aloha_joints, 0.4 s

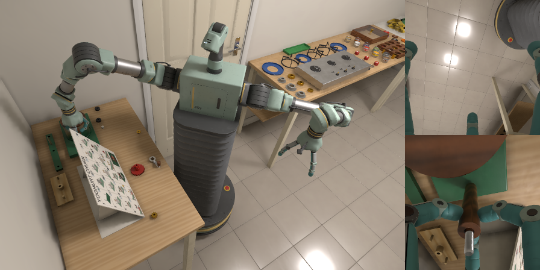R joints 132 33 127 102 33 39 -17, 275 -609 131, 0 0 -100, -3 100 0, 18, tips 0 -21 132, 13 8 132, -13 7 132. L joints 134 97 -101 133 -138 156 -116, 241 441 286, 1 0 -100, 0 -100 0, 142, tips 0 82 147, 71 -41 147, -71 -41 147. Torso joints 429. Base. Camera 994 133 1113, -67 -11 -73, -23 97 7
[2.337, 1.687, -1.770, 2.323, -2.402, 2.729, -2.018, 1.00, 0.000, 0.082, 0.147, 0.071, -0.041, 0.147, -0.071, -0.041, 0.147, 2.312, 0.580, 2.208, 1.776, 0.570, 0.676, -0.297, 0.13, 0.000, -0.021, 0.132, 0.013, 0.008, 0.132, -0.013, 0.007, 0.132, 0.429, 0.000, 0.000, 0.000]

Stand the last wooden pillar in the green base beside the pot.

[2.336, 1.687, -1.770, 2.323, -2.402, 2.729, -2.017, 1.00, 0.000, 0.082, 0.147, 0.071, -0.041, 0.147, -0.071, -0.041, 0.147, 2.300, 0.597, 2.227, 1.775, 0.588, 0.649, -0.300, 0.02, 0.000, -0.011, 0.127, -0.002, -0.001, 0.119, 0.002, -0.002, 0.121, 0.429, 0.000, 0.000, 0.000]
